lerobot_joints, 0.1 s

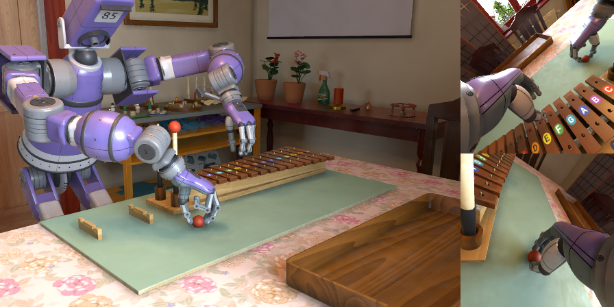R joints 109 16 -85 51 97 -50 -32, 669 -7 31, 0 0 -100, 50 87 0, 23, tips 15 28 124, 24 67 125, 7 65 125, -10 41 58. L joints 147 60 -119 112 70 -51 52, 563 229 152, 0 0 -100, -99 15 0, 36, tips 15 -22 125, 24 -73 126, 6 -72 125, -10 -40 66. Torso joints 330. Base. Camera 1508 -682 448, -71 66 -23, 68 73 0
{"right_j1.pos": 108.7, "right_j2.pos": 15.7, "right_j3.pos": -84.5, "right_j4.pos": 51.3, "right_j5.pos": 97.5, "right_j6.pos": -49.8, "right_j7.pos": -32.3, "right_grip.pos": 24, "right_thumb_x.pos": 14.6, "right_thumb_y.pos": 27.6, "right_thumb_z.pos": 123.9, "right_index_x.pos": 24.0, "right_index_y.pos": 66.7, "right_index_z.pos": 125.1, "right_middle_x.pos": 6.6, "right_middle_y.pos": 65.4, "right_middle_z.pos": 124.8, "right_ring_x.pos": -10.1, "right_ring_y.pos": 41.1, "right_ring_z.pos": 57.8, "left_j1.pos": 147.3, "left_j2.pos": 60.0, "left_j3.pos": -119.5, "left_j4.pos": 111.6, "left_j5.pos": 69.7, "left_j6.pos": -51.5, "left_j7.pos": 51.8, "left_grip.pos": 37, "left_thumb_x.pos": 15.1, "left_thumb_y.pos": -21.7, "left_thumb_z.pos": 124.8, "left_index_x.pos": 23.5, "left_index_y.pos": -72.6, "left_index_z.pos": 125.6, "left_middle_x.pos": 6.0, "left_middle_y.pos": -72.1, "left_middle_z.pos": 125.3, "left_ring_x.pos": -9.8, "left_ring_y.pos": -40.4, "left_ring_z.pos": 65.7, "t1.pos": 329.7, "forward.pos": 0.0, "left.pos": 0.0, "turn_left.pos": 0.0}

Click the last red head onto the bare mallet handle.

{"right_j1.pos": 112.1, "right_j2.pos": 17.2, "right_j3.pos": -86.0, "right_j4.pos": 54.4, "right_j5.pos": 98.7, "right_j6.pos": -51.1, "right_j7.pos": -29.5, "right_grip.pos": 9, "right_thumb_x.pos": 16.5, "right_thumb_y.pos": 41.1, "right_thumb_z.pos": 120.4, "right_index_x.pos": 22.9, "right_index_y.pos": 59.6, "right_index_z.pos": 123.3, "right_middle_x.pos": 5.5, "right_middle_y.pos": 60.2, "right_middle_z.pos": 123.1, "right_ring_x.pos": -10.1, "right_ring_y.pos": 41.5, "right_ring_z.pos": 56.9, "left_j1.pos": 147.1, "left_j2.pos": 60.0, "left_j3.pos": -119.6, "left_j4.pos": 111.6, "left_j5.pos": 69.5, "left_j6.pos": -51.3, "left_j7.pos": 51.9, "left_grip.pos": 37, "left_thumb_x.pos": 15.2, "left_thumb_y.pos": -21.7, "left_thumb_z.pos": 124.8, "left_index_x.pos": 23.5, "left_index_y.pos": -72.6, "left_index_z.pos": 125.6, "left_middle_x.pos": 6.0, "left_middle_y.pos": -72.2, "left_middle_z.pos": 125.3, "left_ring_x.pos": -9.8, "left_ring_y.pos": -40.4, "left_ring_z.pos": 65.8, "t1.pos": 331.0, "forward.pos": 0.0, "left.pos": 0.0, "turn_left.pos": 0.0}
